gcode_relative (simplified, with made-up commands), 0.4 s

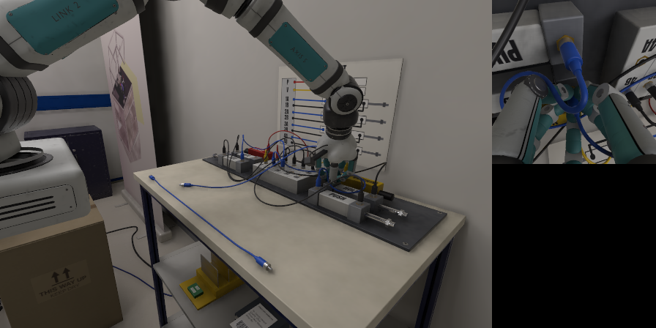R 746 -162 67, 35 24 -91, 77 48 42, 7, tips 0 -15 143, 11 -3 146, 6 8 144, -6 8 144, -12 -4 145. Base. Camera 130 -552 324, 59 75 -30, 79 -62 -1

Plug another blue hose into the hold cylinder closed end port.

G91 G1 X-0.8 Y0.2 Z-9.2 A0.3 B-0.6 C0.0 S12.0
